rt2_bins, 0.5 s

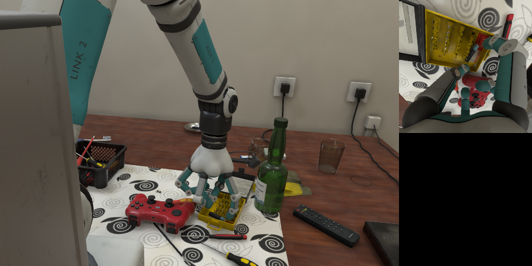R 416 -196 34, -9 2 -100, -60 80 7, 20, tips 0 0 146, 60 -20 147, 16 22 108, -16 22 108, -26 -8 108. Camera -200 -212 466, 92 7 -38, 9 -99 5

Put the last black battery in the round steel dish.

0 127 130 118 130 127 145 222 128 128 128 128 128 128 128 128 128 128 128 128 128 128 128
